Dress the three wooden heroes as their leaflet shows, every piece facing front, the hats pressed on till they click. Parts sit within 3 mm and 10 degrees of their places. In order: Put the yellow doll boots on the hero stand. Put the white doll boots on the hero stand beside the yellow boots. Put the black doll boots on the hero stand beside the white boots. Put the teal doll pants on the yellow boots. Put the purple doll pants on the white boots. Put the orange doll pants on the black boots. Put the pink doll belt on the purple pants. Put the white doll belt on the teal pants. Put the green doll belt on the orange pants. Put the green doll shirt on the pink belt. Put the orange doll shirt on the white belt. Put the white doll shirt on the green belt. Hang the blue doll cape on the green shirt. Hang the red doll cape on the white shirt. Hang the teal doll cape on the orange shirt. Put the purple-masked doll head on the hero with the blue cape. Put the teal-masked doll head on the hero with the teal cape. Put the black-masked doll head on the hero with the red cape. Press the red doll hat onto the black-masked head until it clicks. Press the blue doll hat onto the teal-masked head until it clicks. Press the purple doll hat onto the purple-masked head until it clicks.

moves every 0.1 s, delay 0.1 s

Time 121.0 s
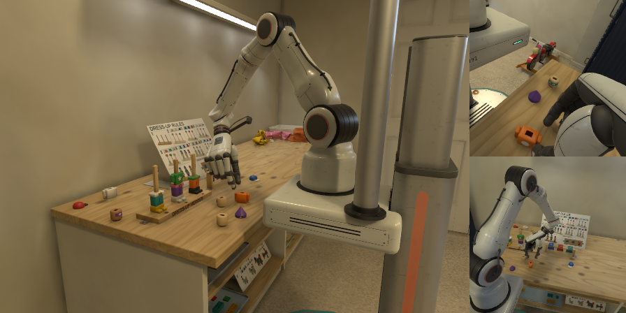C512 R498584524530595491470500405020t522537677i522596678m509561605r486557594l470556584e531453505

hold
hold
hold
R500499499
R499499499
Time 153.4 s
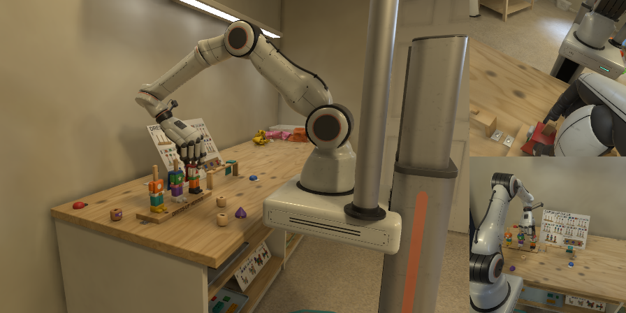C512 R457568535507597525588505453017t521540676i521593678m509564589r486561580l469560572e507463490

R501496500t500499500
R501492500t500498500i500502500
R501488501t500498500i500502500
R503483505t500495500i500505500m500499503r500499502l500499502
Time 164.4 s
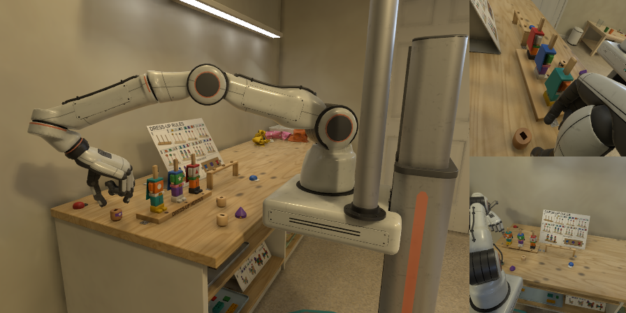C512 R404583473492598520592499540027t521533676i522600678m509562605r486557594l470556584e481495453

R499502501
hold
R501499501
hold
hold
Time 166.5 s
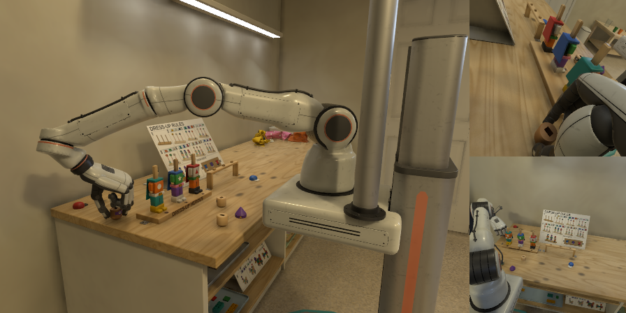C512 R402594481491598519591500542016t522539676i522592678m509561601r486557590l470556581e479503456

R511459507501502496500t501510498i501490497r500500496
R517451510500503494500t501511498i501489497m500500496r500501496l500501497
R522447514500505493500t501512498m500500496r500501496l500501497
R528448519500507495500m500500496r499501496l500501497
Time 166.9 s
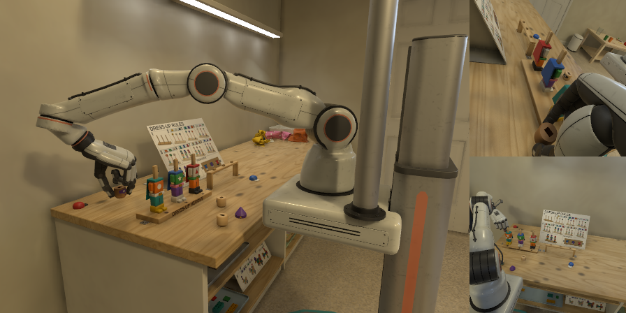C512 R407575484497598520592495540016t522539676i522591678m509561595r486557585l470557576e481494458

R533451523501508498500m500500496r499501496l500501497
R539457527501510501500
R543464529501511502500t501512497m500502498r500502498l500501498
R548470532501513502500
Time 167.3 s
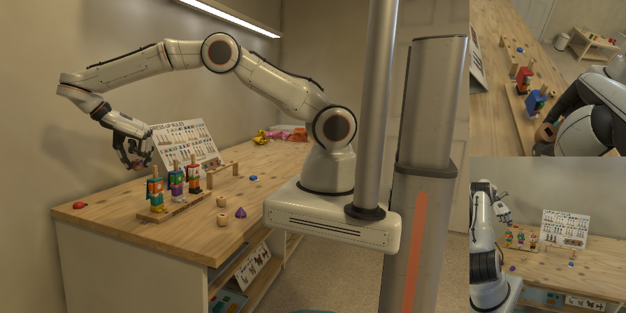C512 R421556494499598520596495528015t522540677i521591678m509562591r486558581l469559573e490475463

R548477531500513502500
R545485529500513502500m500501499r499502499
R538492524501511501500
R529501518501509500500
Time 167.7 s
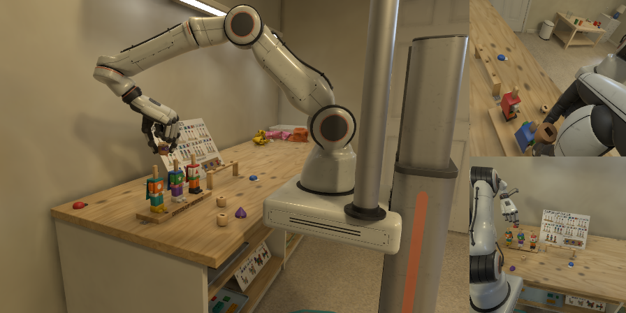C512 R439547507497598521599500511016t522540676i521591678m510564589r486560580l469559572e506458470

R519507512500506499500
R511506507500504499500
hold
hold
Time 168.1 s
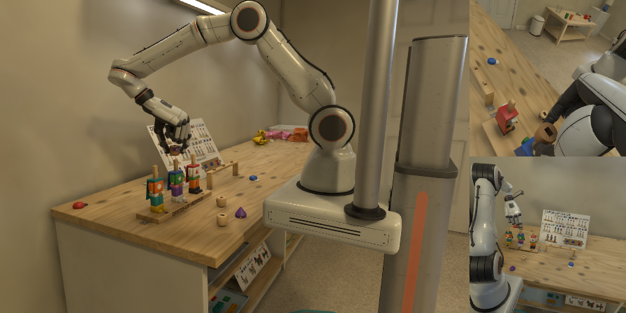C512 R446549511499598521600501503016t522540676i521591678m510564589r485561579l469559572e510454473

hold
R502506501
R502511501499499500500
R502513501
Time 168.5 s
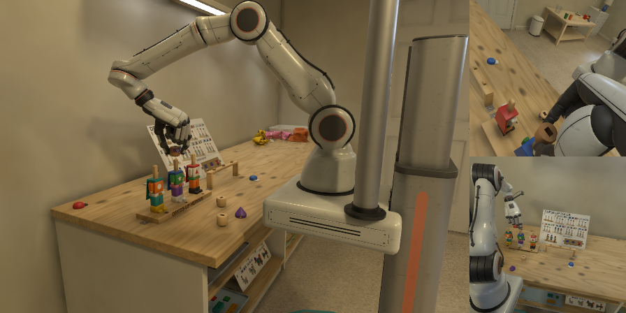C512 R446551511499598521600500503016t522540676i521591678m510564589r485561579l469559572e510454473

R502512501
R501516500500500501500
R501521500
R501520500
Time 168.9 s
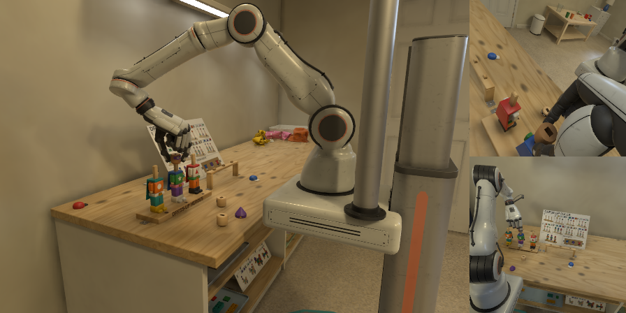C512 R446558512499598521600500504016t522540676i521591678m510564589r485561579l469559572e508456473

R502515500
R502507500
hold
hold
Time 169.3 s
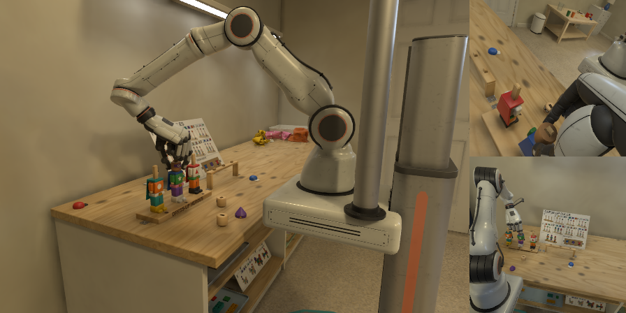C512 R446564512499598521600500504016t522540676i521591678m510564589r485561579l469559572e506458474

R501498500t500509498i501492498
Rt500503499i500497499
R501497500t500499500i500501500
R501495501t500499500i500501500
R501492501t500498500i500502500
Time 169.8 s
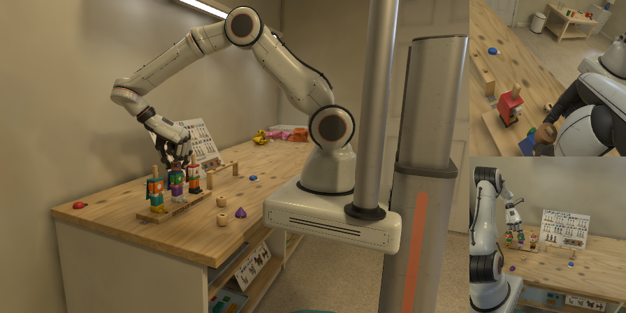C512 R446563511499598520600501504018t522539676i521592678m510564589r485561579l469559572e506457474

R502489500t500498500i500502500
R504484497500499500500t500494500i500506500m500499502r500499502l500499502
R507482493499497499500t500496500m500500503
R517487483497492498500i500504500m500497511r500497508l501497507
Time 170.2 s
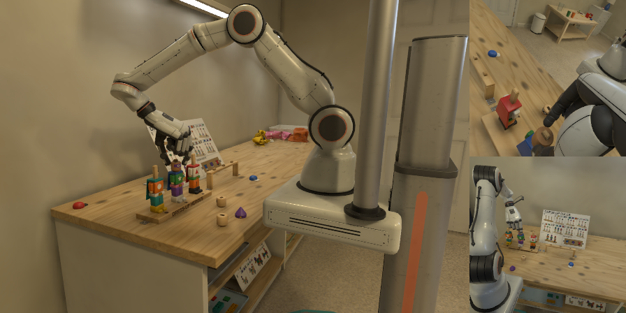C512 R446559511498598520600501505023t521536676i521596678m510564589r485561580l469559572e509456473

R528495472496487497500m499497511r500498506l501499504
R536503464496484496500m499499510l501498508
R540508461495482495500m499502505r500500503
R542513460495482495500m500501503r500500503l501499505
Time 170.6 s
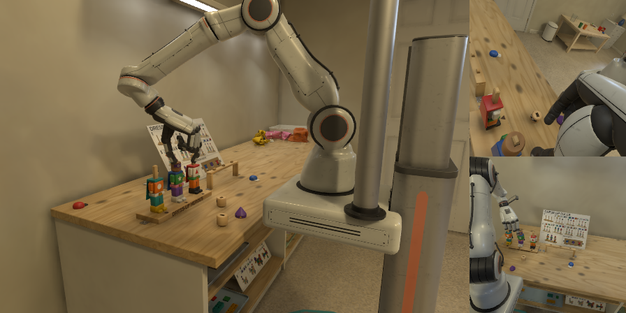C512 R456556500499599515598498522026t521533676i521600678m509560601r486558587l469556579e519448467

R541516462495482495500m500501502r500500503
R542519462494482495500m500500502r500500503l501500502
R540521463494483496500r500500503
R537524466495485497500
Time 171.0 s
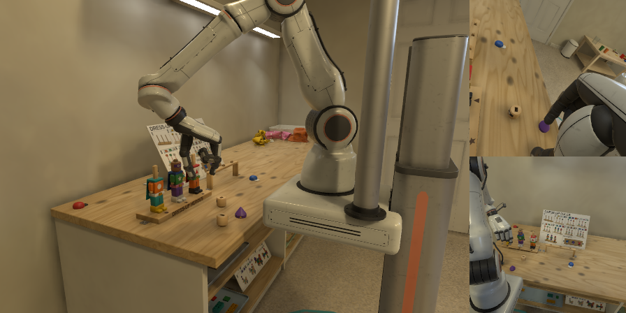C512 R474563483502600508587494549027t521533676i521600678m509562605r486558591l470555584e531441460

R534528468495486498500r500499502
R527528475496489501500
R522527481496491502500
R514523488497494502500
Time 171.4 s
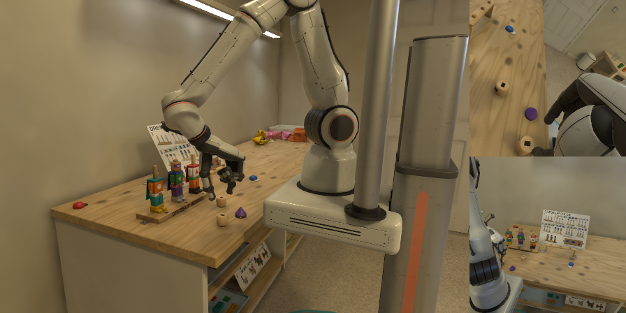C512 R488576469502600504575496567027t521533676i521600678m509561605r486557594l470555585e537439456

R508520494498497501500
R503511499
R501503501498499500500
R500499501
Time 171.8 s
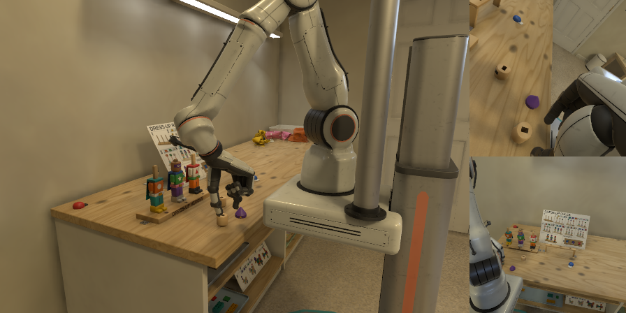C512 R492584465500600502570499571027t521533676i521600678m509561605r486557594l470555585e536440454

hold
hold
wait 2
R500500501
hold
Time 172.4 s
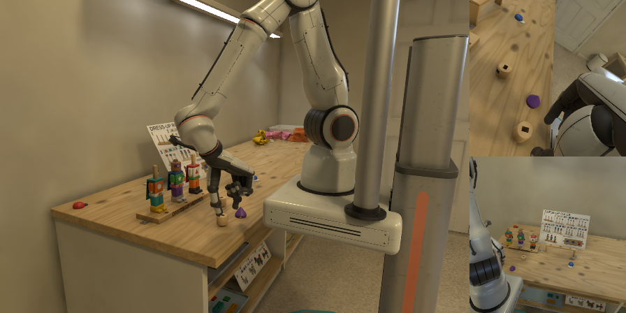C512 R492584465500600500570500572027t521533676i521600678m509561605r486557594l470555585e536439454

hold
hold
R495506508
R490513515
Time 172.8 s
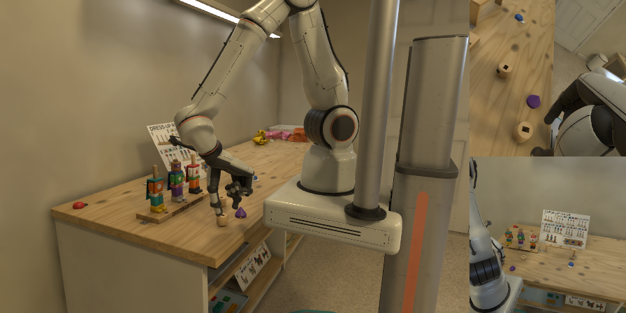C512 R492584465500600500570500572027t521533676i521600678m509561605r486557594l470555585e536439454

R490519515
R494521509t500502500i500497500
R498520505t500505500i500495500
R500515502
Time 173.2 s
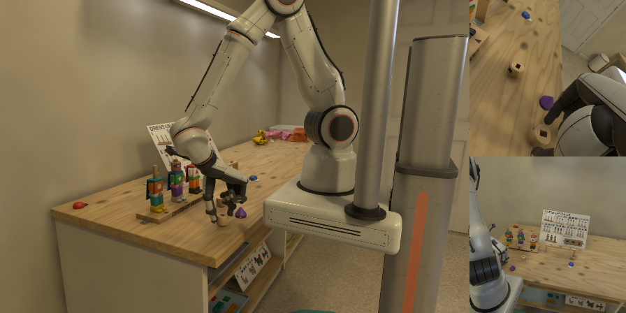C512 R488593470501600500570499572025t522534676i522599678m509561605r486557594l470555585e527443454

R500508501t500504500i500495500
Rt500503500i500495500
Rt500503500i500495500
Rt500504500i500495500
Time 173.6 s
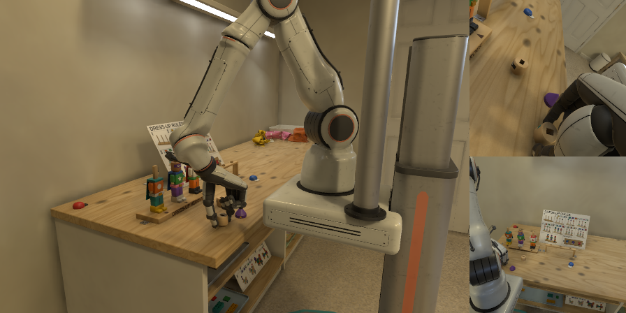C512 R488596471500600500570500572017t522539677i522594678m509561605r486557594l470555585e523445454

Rt500501499i500497499
Rt500506499i500493498m500500498r500501498l500500498
R501498501t500511497i501489496m500499495r500500496l501500496
R500490501500501500500t501513497i502489497r500500496l501501496
R497480502500504500500i502489497m500500495r500500496l501501496
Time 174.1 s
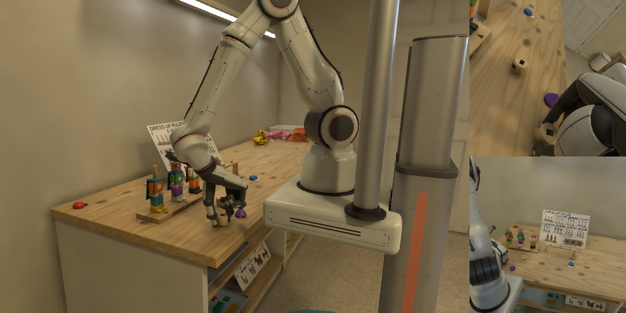C512 R488596471500600500570500572015t521540676i522591678m509561603r486557592l470555583e524445454

R488470504501511500500m500500495r500500496l501501496
R480464506501518499500r500501496
R471461508500524498500m500500496r500501496l500501497
R467462510500528498500m500500496r500501496l500501497
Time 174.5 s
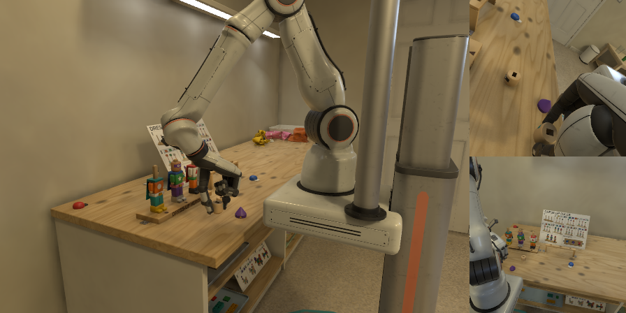C512 R483584472500600501580499560015t522540676i522591678m509561597r486557586l470557578e528443457

R465463512500530499500
R464465512501531500500m500501496r500501496l500501497
R464467513501531500500
R464468513501531501500
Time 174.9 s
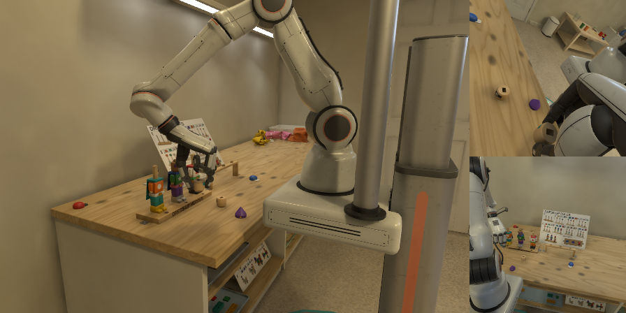C512 R468568476502600501598498521015t522540676i522591678m509561592r486558582l470558575e521446463

R465471513500530502500m500502498r499502499l500501499
R465472514500530502500
R464475515500530502500
R465479514501529501500
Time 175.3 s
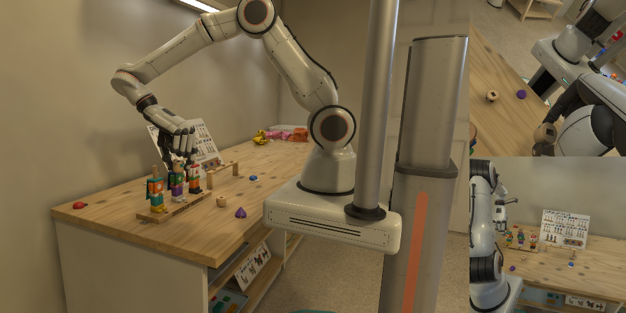C512 R452555482502600501597499475016t522540676i522591678m509564589r486560580l469559573e513452470

R467484512500526501500
R472490511500521502500
R479498509500516502500
R485505506500512502500
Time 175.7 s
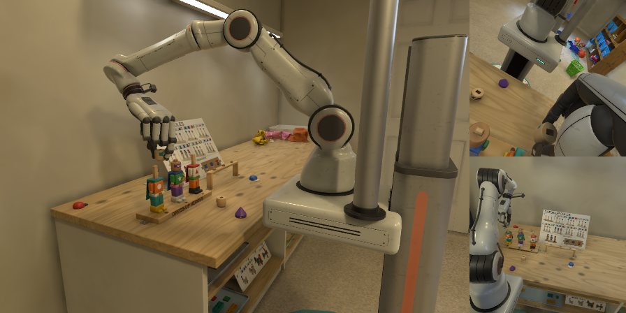C512 R438548487502600501580499440016t522540676i522591678m509564589r486560580l469559573e505460477

R493506504
R499501502500502502500
R501499501
hold
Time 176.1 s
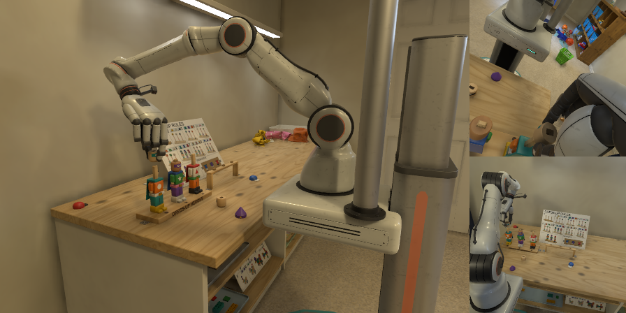C512 R434549488501600501573500432016t522540676i522591678m509564589r486560580l469559573e503462479

hold
R501505500499502500500
R501511500498503501500
R502513501
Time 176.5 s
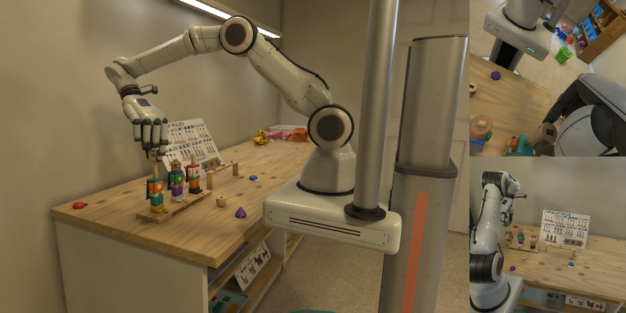C512 R433550488500600500572500431016t522540676i522591678m509564589r486560580l469559573e503462480

R502512500
R502516500
R501520500
R501520501
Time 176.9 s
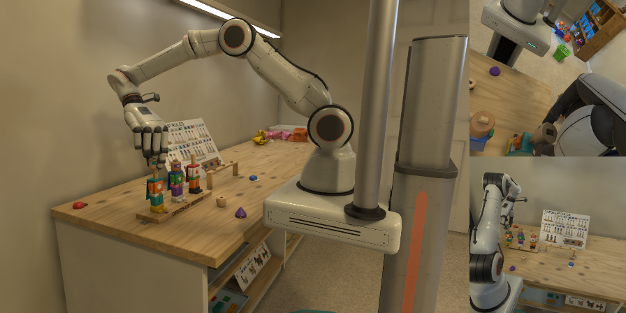C512 R434557488500600499571499430016t522540676i522591678m509564589r486560580l469559573e502463481

R501515500
R501507500
R501501500
hold
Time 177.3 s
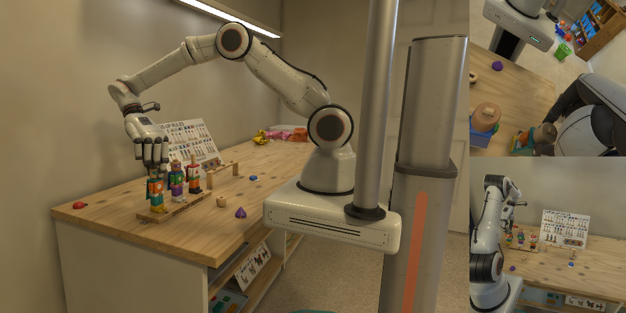C512 R433564488500600499571499430016t522541676i522591678m509564589r486560580l469559573e500465481

hold
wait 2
R502499500
hold
hold
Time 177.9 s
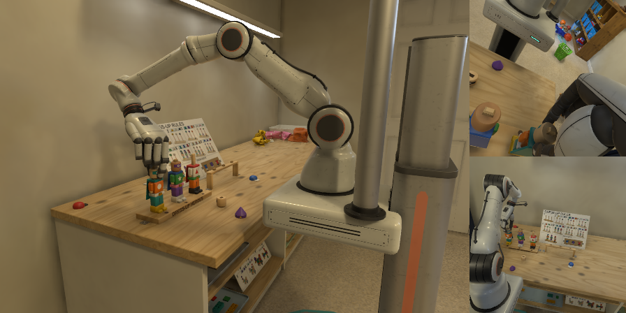C512 R434564488499600499571500430016t522540676i522591678m509564589r486560580l469559573e501465481

hold
R502498500t501506499i500494499
Rt500499500i500499500
R501497500i500501500
R501496500t500499500i501502500
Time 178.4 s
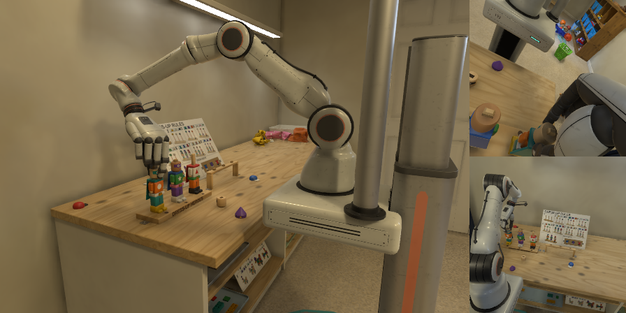C512 R434564488499600499571500430018t522539676i522592678m509564589r486560580l469559573e501465481

R501492500t500499500i500502500
R502489501t500497500i500502500
R505484502499500500500t500495500i500505500m500498506r500499502l501498503
R510482503498499500500i499505500m500497510r500498509l500498504
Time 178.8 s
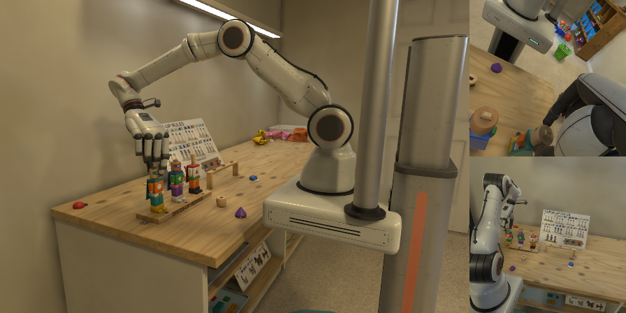C512 R434560488499600499572500430022t521537676i522595678m509564589r486560580l469559573e502464481

R525486508497498501500m500497511l501497508
R541495513495496502500i499502500m500500509r500499504l500499505
R552502516493495503500m500500503r500500503l501500504
R556508517493494503500m500501503r500500503l501500502
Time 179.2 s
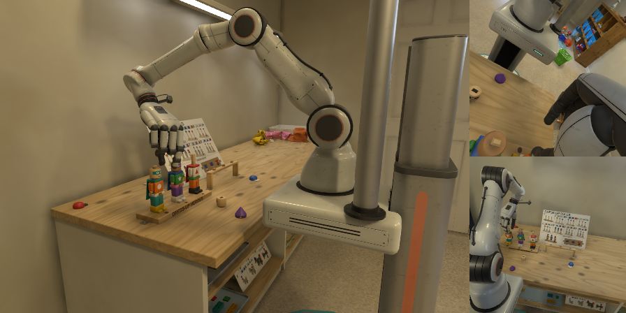C512 R446556492496600493575498433026t521533676i521600678m509561602r486558588l469556580e510456481

R557515519493494503500m499501503r500500503l501500502
R554522520493494503500r500500503l500500502
R546531519494496503500l500500502
R538538516496497503500r500499502
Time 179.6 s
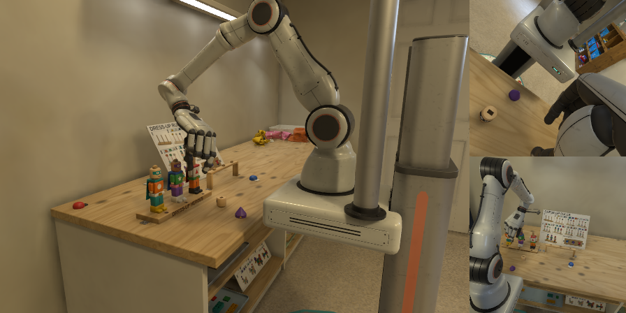C512 R469563500490598482580497440027t521533676i521601678m509562605r486558592l469556583e523448484

R528540512498499503500m500500501l501499501
R519536509500500502500l501499501
R513528507501500501500
R509521506502500501500
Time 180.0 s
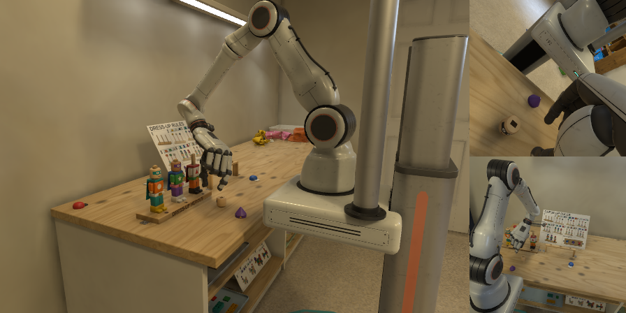C512 R479580504486597478581498441027t521533676i521601678m509561605r486557594l470555585e524449489

R506511504
R502502501
hold
hold
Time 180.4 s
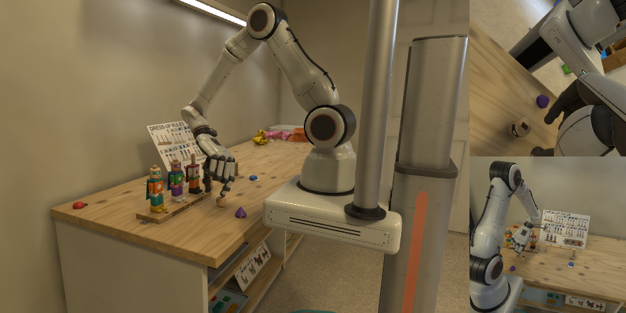C512 R481584506486597480581500441027t521533676i521601678m509561605r486557594l470555585e523451491

hold
hold
R508506506
R514513512
R514519512
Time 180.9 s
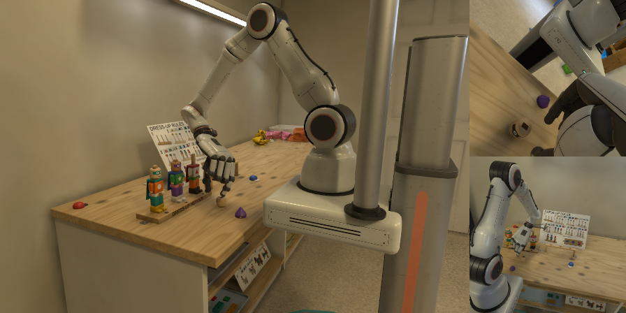C512 R482585507486597480581500441027t521533676i521601678m509561605r486557594l470555585e523451492

R509521508t500502500i500497500
R505520504t500504500i500495500
R503516501t500504500i500495500
R502508500t500504500i500494500
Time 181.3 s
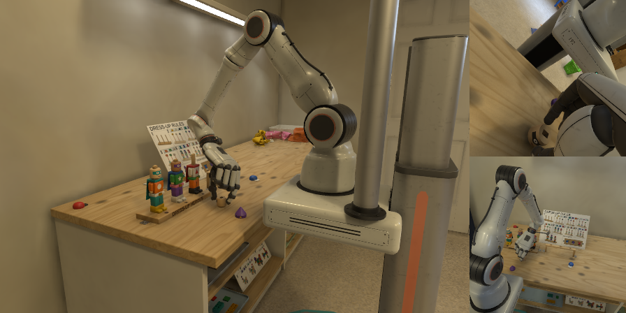C512 R486594511486597479581499441024t522535676i522599678m509561605r486557594l470555585e521454497

R501502500t500503500i500494500
Rt500503500i500494500
Rt500499500i500498499
Rt500503499i500495498m500500499l500500499
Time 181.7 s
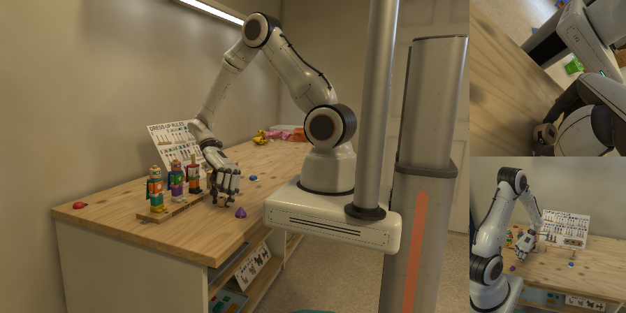C512 R486597511486597480581500441018t522539677i522593679m509561605r486557594l470555585e520455497

Rt501509498i501491497m500500496r500500496l500501497
R501497500t501513497i501488497m500499495l501501496
R501490500500498501500t501513497m500500495r500500496l501501496
R500482501500495502500m500500495r500500496l501501496
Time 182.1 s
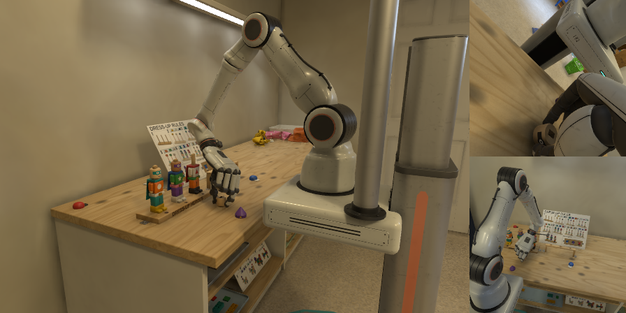C512 R486596511486597480581500441016t522539676i522591677m509561602r486557591l470556582e520455497

R499478503500488503500m500500496r500500496
R498478505500481504500m500500496r500501496l500501497
R496479507500476505500m500500496r500501496l500501497
R495480508501473506500m500500496r500501496l500501497
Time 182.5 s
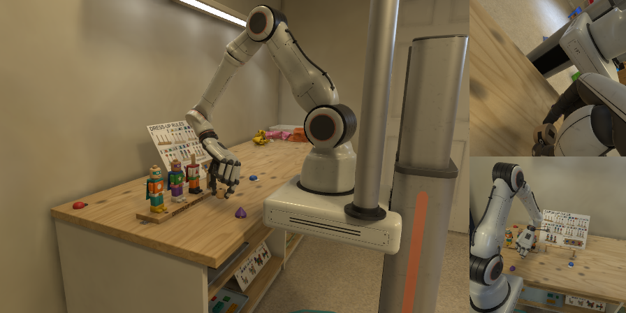C512 R485588512485596477590504456016t522539676i522591678m509561597r486557586l470557577e523451493

R495481508501471507500m500500496r500501496l500501497
R495481508501471506500
R495481509502471506500m500501497r499502498l500501498
R494482509502472506500
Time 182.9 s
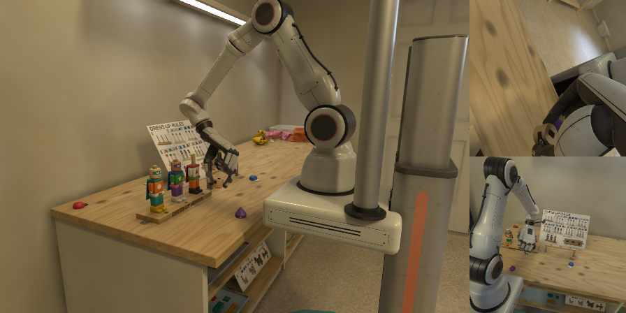C512 R483579516486595471599514497016t522539676i521591678m509562591r486558581l469559574e527447487

R494483508502472506500m500502498r499502499
R494483508502472506500
R493483508502472506500
R493483509503472506500
